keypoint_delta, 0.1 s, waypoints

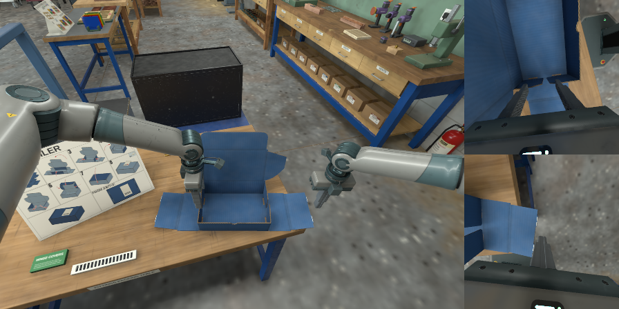R 324 711 426, -4 100 0, 100 4 0, 0. L -119 676 440, 1 100 0, -1 0 -100, 72. Base. Head 0 46. Camera 768, 0 72 69, 100 0 0

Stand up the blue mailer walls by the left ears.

R498500500503500500503499500 L500509497500500495500500505 B500500500
